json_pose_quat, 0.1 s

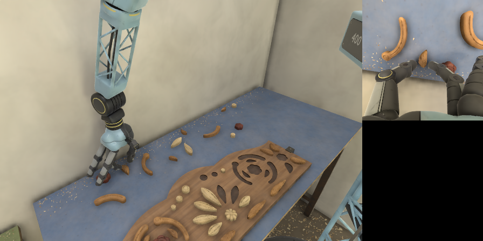R 779 -127 49, 0 1 -100, 49 87 1, 27, tips 0 -27 176, 30 125 157, 0 24 178, -30 125 157. Base. Camera 404 424 661, 19 -80 -56, -98 -21 -4
{"arm": {"position": [0.779, -0.127, 0.049], "rotation": [0.001, 0.256, 0.967, 0.006], "gripper": 0.027, "thumb": [0.000, -0.027, 0.176], "index": [0.030, 0.125, 0.157], "middle": [0.000, 0.024, 0.178], "ring": [-0.030, 0.125, 0.157]}, "base": [0.000, 0.000, 0.000]}

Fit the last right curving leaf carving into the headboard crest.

{"arm": {"position": [0.779, -0.127, 0.045], "rotation": [0.001, 0.255, 0.967, 0.006], "gripper": 0.030, "thumb": [0.000, -0.028, 0.176], "middle": [0.000, 0.026, 0.178], "ring": [-0.030, 0.125, 0.156]}}
